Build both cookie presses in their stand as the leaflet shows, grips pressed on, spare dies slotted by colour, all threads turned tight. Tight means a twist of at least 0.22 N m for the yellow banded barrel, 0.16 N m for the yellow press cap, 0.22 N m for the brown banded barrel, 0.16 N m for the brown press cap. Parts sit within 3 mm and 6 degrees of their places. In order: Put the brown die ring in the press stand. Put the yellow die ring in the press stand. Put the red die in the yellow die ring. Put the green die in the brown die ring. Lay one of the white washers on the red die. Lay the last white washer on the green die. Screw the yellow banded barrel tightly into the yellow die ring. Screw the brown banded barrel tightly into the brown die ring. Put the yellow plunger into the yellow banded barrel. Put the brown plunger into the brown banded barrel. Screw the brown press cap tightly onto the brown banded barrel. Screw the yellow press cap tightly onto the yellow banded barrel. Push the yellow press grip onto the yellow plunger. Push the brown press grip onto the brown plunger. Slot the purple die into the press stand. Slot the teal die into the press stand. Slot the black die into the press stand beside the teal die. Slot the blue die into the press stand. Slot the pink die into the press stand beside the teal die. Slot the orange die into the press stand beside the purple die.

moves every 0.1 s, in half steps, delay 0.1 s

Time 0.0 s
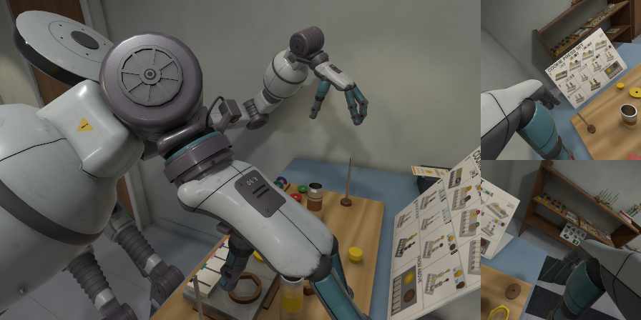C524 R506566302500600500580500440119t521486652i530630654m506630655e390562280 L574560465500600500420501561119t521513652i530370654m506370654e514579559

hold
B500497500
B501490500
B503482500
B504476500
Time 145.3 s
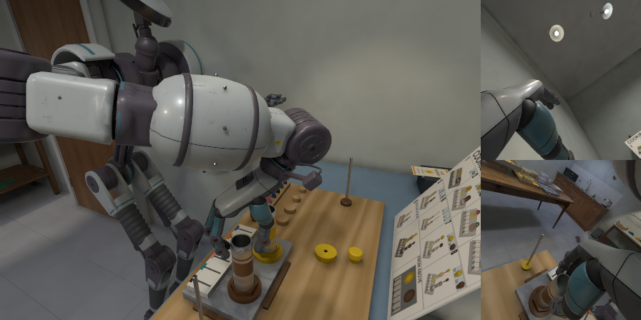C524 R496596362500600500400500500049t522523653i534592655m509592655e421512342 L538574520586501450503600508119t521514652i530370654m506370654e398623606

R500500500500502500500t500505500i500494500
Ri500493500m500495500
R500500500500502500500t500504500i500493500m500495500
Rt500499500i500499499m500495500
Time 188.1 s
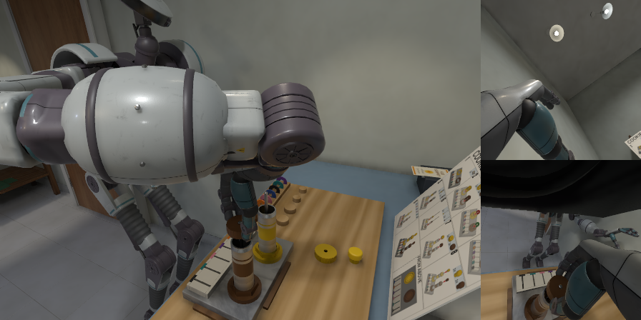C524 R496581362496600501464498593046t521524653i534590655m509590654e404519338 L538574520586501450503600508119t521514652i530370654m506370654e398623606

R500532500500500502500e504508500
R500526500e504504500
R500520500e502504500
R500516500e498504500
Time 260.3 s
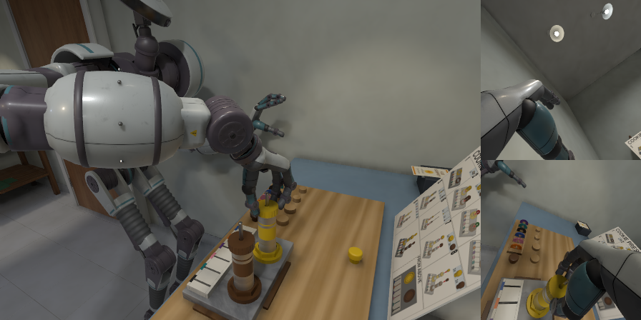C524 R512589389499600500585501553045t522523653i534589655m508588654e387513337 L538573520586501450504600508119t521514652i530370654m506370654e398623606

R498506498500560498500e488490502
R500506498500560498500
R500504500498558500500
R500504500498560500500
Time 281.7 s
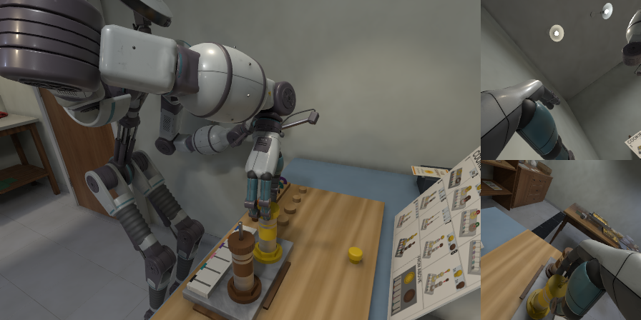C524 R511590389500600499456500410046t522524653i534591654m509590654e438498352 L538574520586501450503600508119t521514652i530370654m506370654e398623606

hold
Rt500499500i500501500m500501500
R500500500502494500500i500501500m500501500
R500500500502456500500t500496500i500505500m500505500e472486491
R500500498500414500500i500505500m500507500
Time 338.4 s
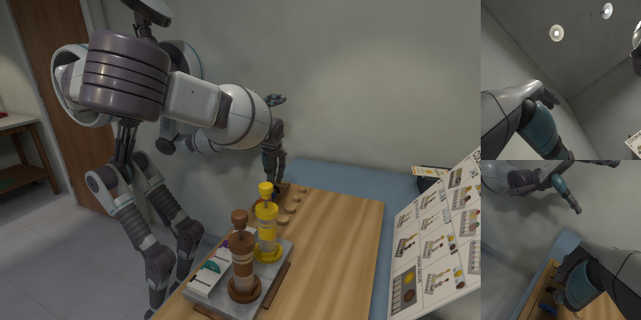C524 R525616468500600500549500587013t521542653i534575654m509575654e457512360 L538573520586501450504600508119t521514652i530370654m506370654e398623606

R498526500t500503500i500496500m500495500
R502510500
Ri500496500m500495500
Rt500503500i500496500m500495500
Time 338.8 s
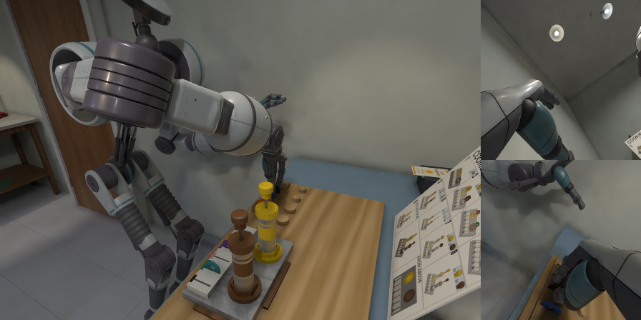C524 R525620468500600500549500587007t521544653i534571654m509570654e458515361 L538574520586501450503600508119t521514652i530370654m506370654e397622606

Rt500503501i500496500m500495500
Ri500495500
Rt500499500i499500500m500499500
Rt501508497i499497499m499496498
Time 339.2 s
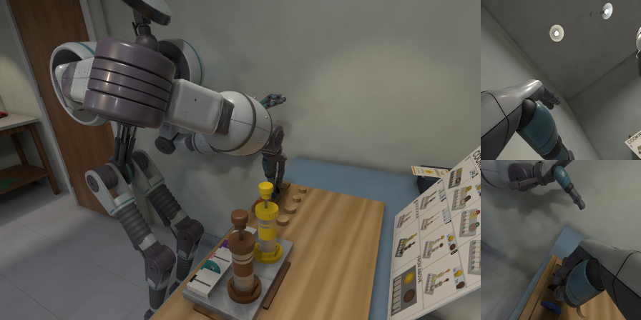C524 R525620468500600500549500587001t521545654i534567655m509566655e458515361 L538574520586501450503600508119t521514652i530370654m506370654e397622606

R500496500t502517493i498494497m499492496
R500476500t503522491i498490496m499490494
R498450496e488468496
R489430480i498490496m498489495e467456483
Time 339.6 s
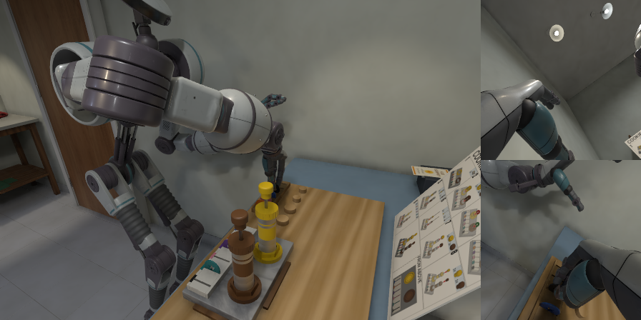C524 R525617468500600500549500587000t522548652i533566654m510565654e457514361 L538574520586501450503600508119t521514652i530370654m506370654e397622606

R478424457t502520493m498489495e441462466 Le500504500
R465440429e414480448
R452474410502500500500e398504440
R450488398e388514441
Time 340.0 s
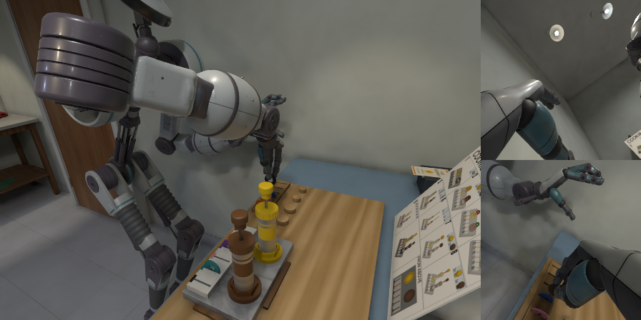C524 R520604458500600500549500587000t521548652i533567654m509565654e446507354 L538574520586501450503600508119t521514652i530370654m506370654e397623606

R448496396e384522445
R448498398e386522453
R446500400502500502500e385526461
R448498398e385522467
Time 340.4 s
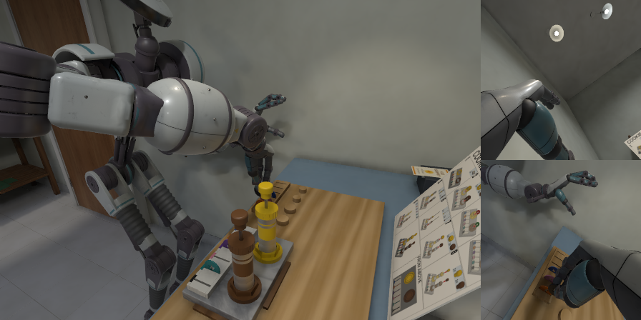C524 R509603437501600501549498587000t521548652i533567654m509565654e422510343 L538574520586501449503600508119t521514652i530370654m506370654e398623606

R448496396e387520475
R448498396e391522482
R450496398500500500500e392520488
R448500398e398522494
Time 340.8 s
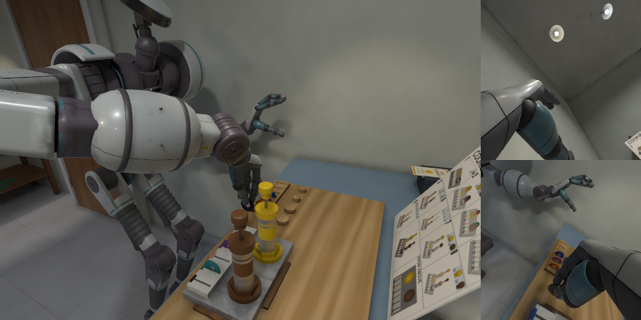C524 R499602416502600502549497587000t521548652i533567654m509565654e399515337 L538574520586501449504600508119t521514652i530370654m506370654e398623606

R448496398e400520498
R448496396500500502500e406518502
R448498396e412516504
R450498396502500502500e420512509 Le498500498
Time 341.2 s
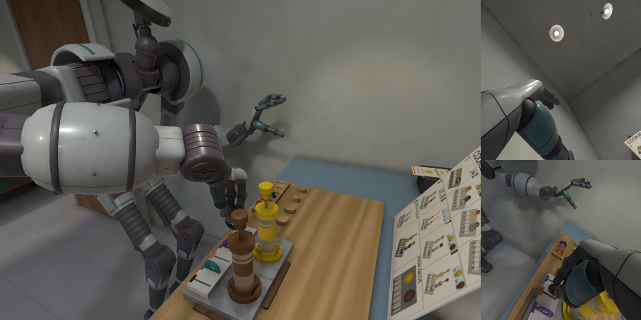C524 R488601395502600503549496587000t521548652i533567654m509565654e377520336 L538574520586501449503600508119t521514652i530370654m506370654e398623606

R448500398e428510509
R450496396500500500500e431508513
R450504400e441514512
R458512412e456510510
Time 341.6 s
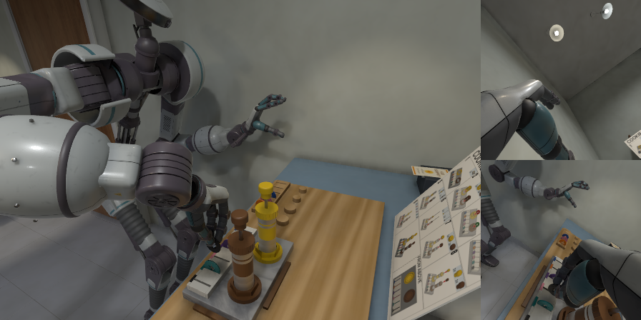C524 R478600375503600504549495587000t521548652i533567654m509565654e361522339 L538574520586501450503600508119t521514652i530370654m506370654e398623606

R467532435500500502500e478508505
R483542465
R498544492
R504530506
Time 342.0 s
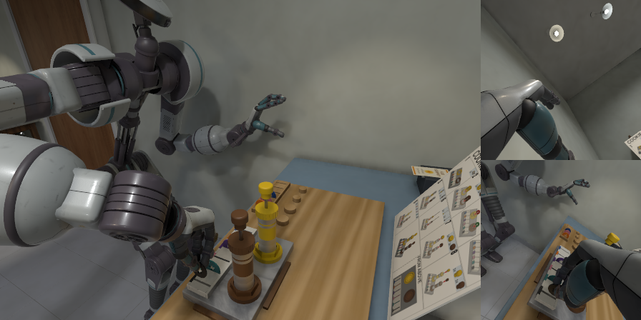C524 R472606363503600505549495587000t521548652i533567654m509565654e355524340 L538574520586501450503600508119t521514652i530370654m506370654e398623606

R504512504
hold
hold
Rt501520492i499490496
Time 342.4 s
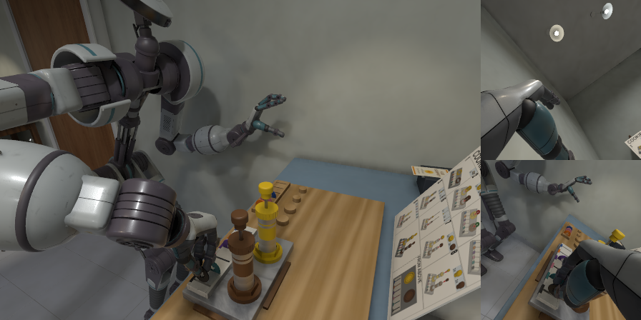C524 R473609364502600504549495587000t521548652i533567654m509565654e356525340 L538574520586501450503600508119t521514652i530370654m506370654e398623606

hold
R500506502
R500512504
R500512506
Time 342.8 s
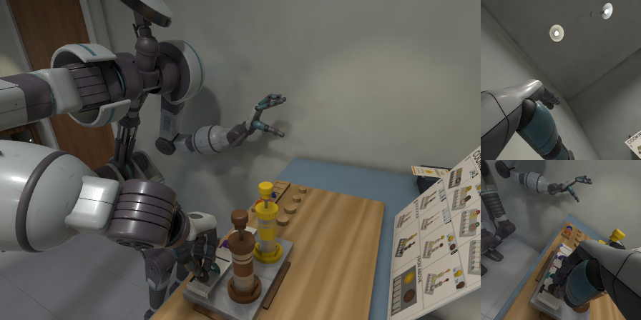C524 R473610364502600504549496587000t521548652i534566654m509565654e356525340 L538574520586501450503600508119t521514652i530370654m506370654e398623606

R502510504
R502508504
R502506502
R500504502
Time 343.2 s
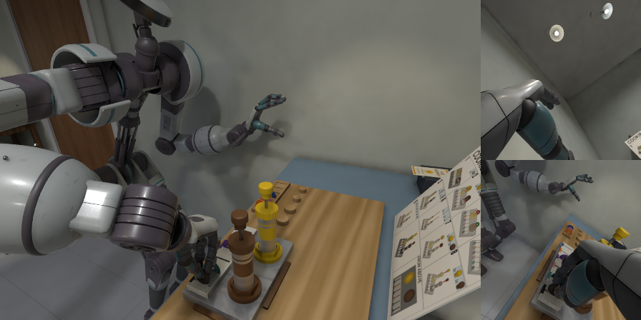C524 R473612365502600504549496587000t521548652i534566654m509565655e357525339 L538574520586501450503600508119t521514652i530370654m506370654e398623606

R500504500
R498504500
hold
hold
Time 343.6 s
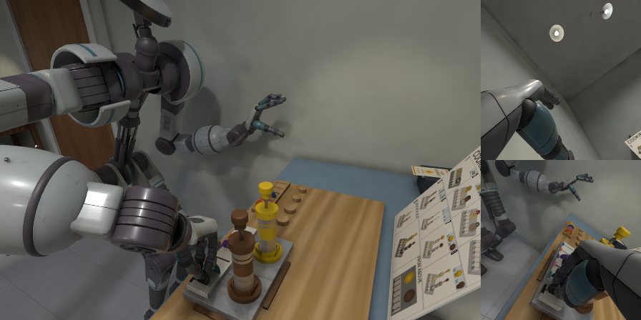C524 R473613365502600504549496587000t521548652i534566654m509565655e357525339 L538574520586501450503600508119t521514652i530370654m506370654e398623606

hold
R500506498502494498500
R500510496504490496500t501515494i498493497m499491495
R500510496504492498500t500505498i499498499m500497498
R500506498t500499500i500501500m500501500
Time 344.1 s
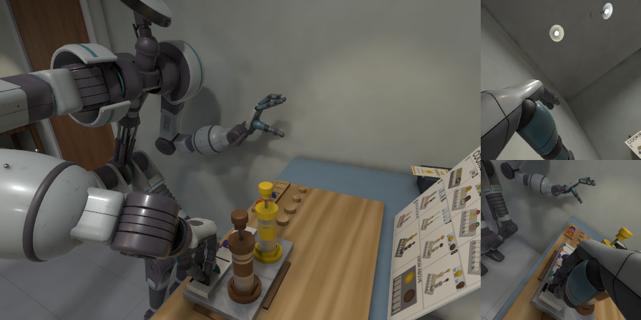C524 R473614365503600506545493589000t521548652i534566654m509565654e358526339 L538574520586501450503600508119t521514652i530370654m506370654e398623606

hold
Ri500501500m500501500
R500500500t500499500i500501500m500501500
Rt500497500i500503500m500503500
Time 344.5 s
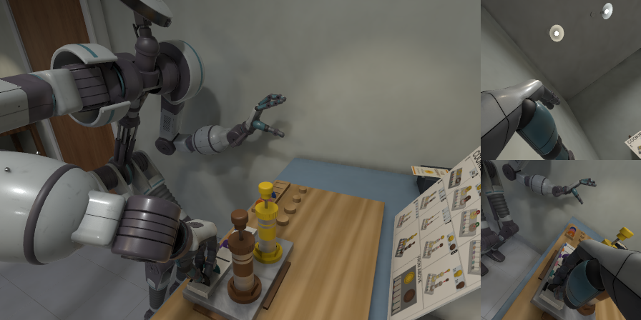C524 R472614365503600506544493589001t522546653i534568654m510568655e359526339 L538574520586501450503600508119t521514652i530370654m506370654e398623606

Rt500495500i500504500m500504500
R500492500t500498500i500502500m500502500
R502472504t500497500i500503500m500505499
R509454516i500503500
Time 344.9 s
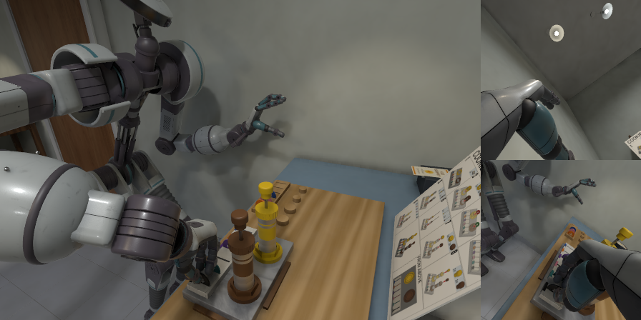C524 R473614365503600506544493589009t521542653i534572654m510571655e359526339 L538574520586501450503600508119t521514652i530370654m506370654e398623606

R524452547t500499501m500504500
R539464576498502502500e530484493
R548480596e552484490
R554490602498502500500e563480489
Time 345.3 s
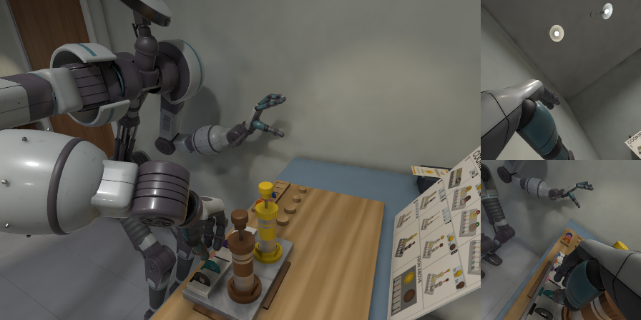C524 R478605376503600505545494589013t521541653i534574654m510575654e361524339 L538573520586501450504600508119t521514652i530370654m506370654e397623606

R552498604e574486491
R552494604498502500500e576482491
R552492604e586482495
R552500604e592488498
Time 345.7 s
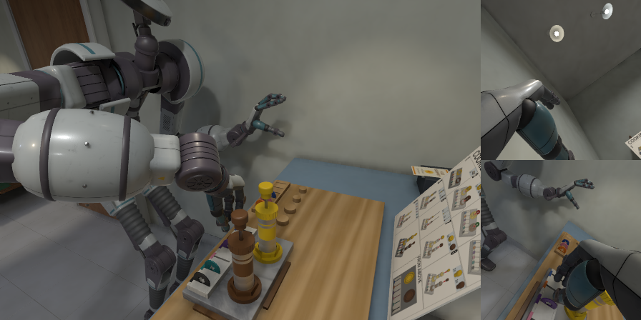C524 R489604397502600503546496589013t521541653i534575654m510575654e376520337 L538574520586501450503600508119t521514652i530370654m506370654e398622606

R554494604500502500500e598480502
R552500604498502500500e604478506
R554494604e608470512
R554494604
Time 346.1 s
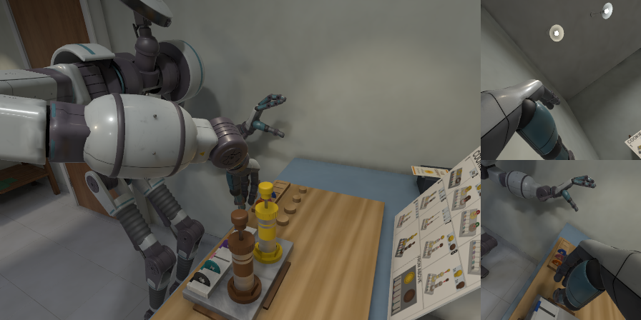C524 R500603418501600502547498588013t521541653i534575654m510575654e396516337 L538574520586501450503600508119t521514652i530370654m506370654e397623606

R552494604500502500500
R552496604498502500500e617468533
R552496604498502500500e620464543
R554498604e620468551
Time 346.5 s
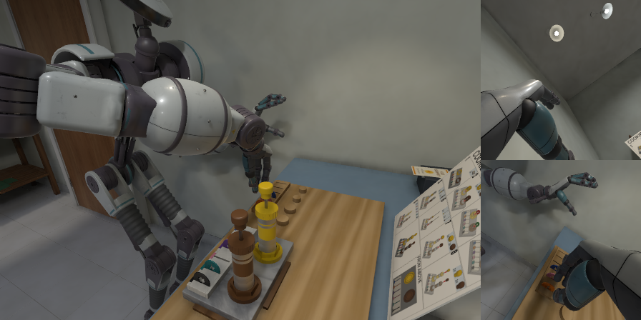C524 R510602439500600501548499588013t521541653i534575654m510575654e420510342 L538573520587501450504600508119t521514652i530370654m506370654e398623606

R552504600500502500500e614476555
R545512586e598482552
R528526553 Le502504502
R513534523500500498500
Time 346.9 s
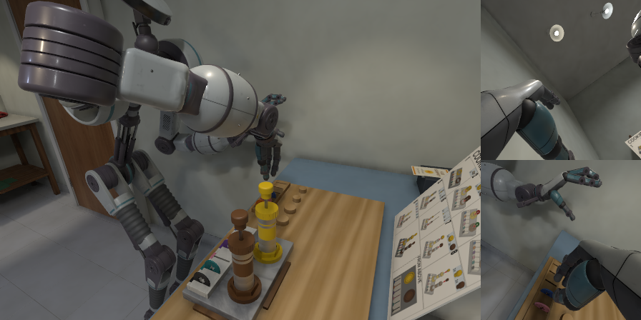C524 R520603459499600500548500587013t521541653i534575654m510575654e443504353 L538574520587501450503600508119t521514652i530370654m506370654e397622606

R504524502
R502504498
hold
hold
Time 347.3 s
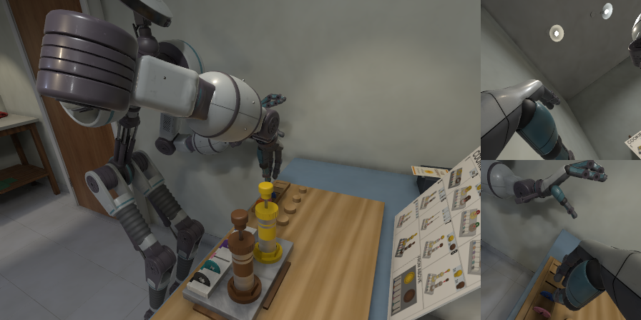C524 R521607460500600500549500587013t521541653i534575654m510575654e447506355 L538574520586501450503600508119t521514652i530370654m506370654e398623606

R500518500
R500534500e512508504
R498546500e516514509
R500546500e514522507
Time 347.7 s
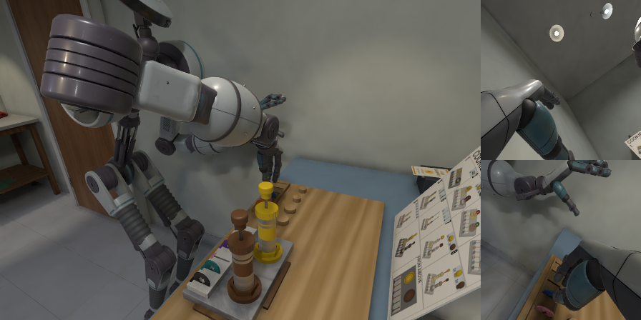C524 R521612460500600500549500587013t521541653i534575654m510575654e448508355 L538574520586501450503600508119t521514652i530370654m506370654e398623606

R500540500e510522502 Le500496500
R498536500t500503500i500499500m499498500
R498524500t500506500i500496500m499495500
R502504500t500506500m500495500
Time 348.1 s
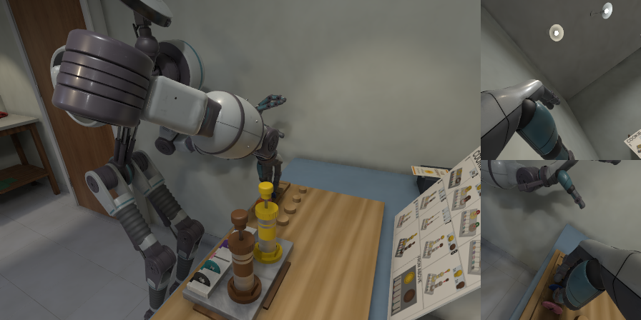C524 R520620460500600500549500587011t521543654i534574654m509574655e451512356 L538574520586501450503600508119t521514652i530370654m506370654e397623606

R500504500t500506500i500496500m500495500
Rt500505500i500496500m500495500
Rt500504500i500496500m500495500
Rt500500499m500500499
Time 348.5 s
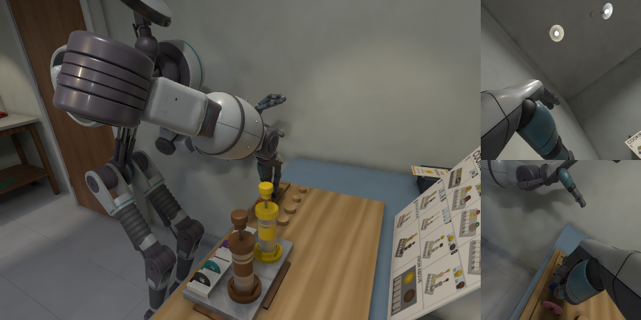C524 R520620460500600500549500587000t521548654i534569655m509569655e451513356 L538574520586501450503600508119t521514652i530370654m506370654e398623606

Rt501511497i499497499m500496498
Rt502520493i498494497m499493496
R500496500t503526490i498491496m499489495
R500474500i498489495m499488494
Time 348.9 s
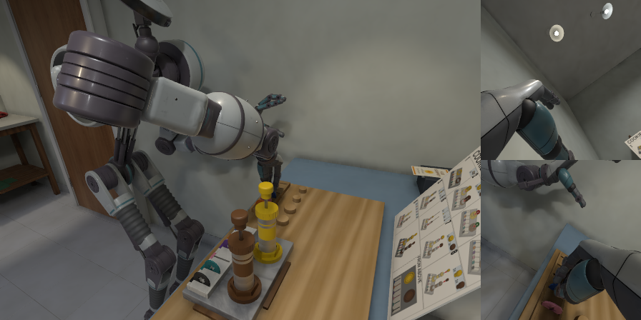C524 R520620460500600500549500587000t521550653i534569654m509568655e451513356 L538574520586501450503600508119t521514652i530370654m506370654e398623606

R498448496
R489426476m498488494e457460478
R476420451i498492497e427466463
R465436423502500500500t501519492e402488450
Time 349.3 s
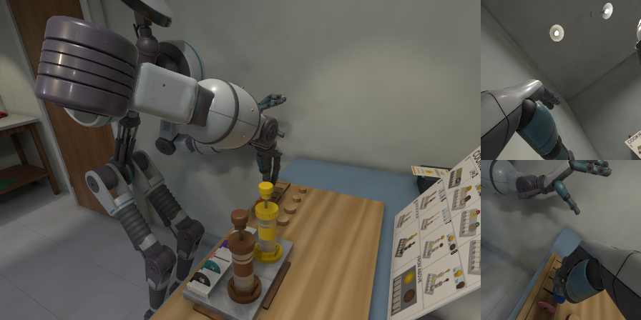C524 R519609457501600500549500587000t523555652i534566653m509566654e446508354 L538574520586501450503600508119t521514652i530370654m506370654e398623606

R458462404e386508445 Le498496500
R454488398504500500500e384526447
R456496402i498492497e390528457
R458502408502500500500t500518492e399526468
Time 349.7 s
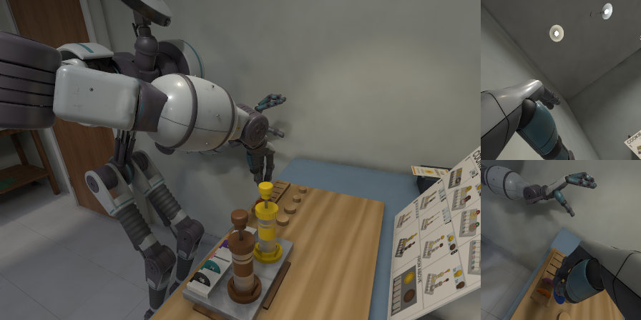C524 R511602438502600502549497587000t523555652i533566653m508566653e424508344 L538574520586501449503600508119t521514652i530370654m506370654e398622606

R460504410e403524474
R456508404e399530478
R454510400502500500500e395530482
R456514406e406524488
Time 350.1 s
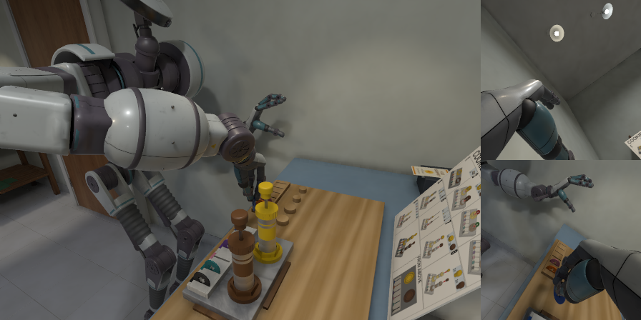C524 R502603419502600503549496587000t522555652i533566653m508566653e403514338 L538574520586501449503600508119t521514652i530370654m506370654e398623606

R465518425e430520493
R484524461e468514497
R498534492e506514500
R506524506e516506501
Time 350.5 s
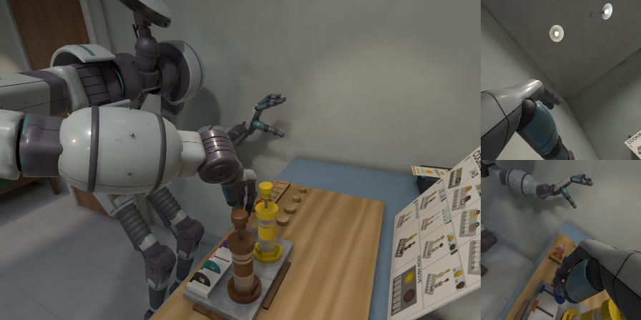C524 R496607407503600504549495587000t522555652i533566653m508566653e388519336 L538573520586501450504600508119t521514652i530370654m506370654e398623606

R504514504e510502500
hold
hold
hold
